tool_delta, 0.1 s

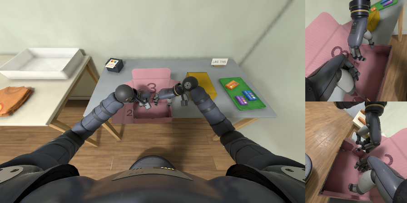R 60 537 351, -7 100 0, -98 -7 18, 52, tips 15 13 125, 21 80 125, 4 81 125, -12 81 122, -27 82 110. L -39 510 334, 1 100 -1, -57 -1 -82, 0, tips 21 -44 81, 18 -46 124, 6 -44 74, -10 -40 66, -22 -39 60. Base. Head 0 55. Camera 1392, 0 82 57, 100 0 0

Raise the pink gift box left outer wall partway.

R504514520503498517501t500500500i500500500m500500500r500500500l500500500 L476523503504500517500t500499500i500499501m500500500r500500500l500501501 B500500500
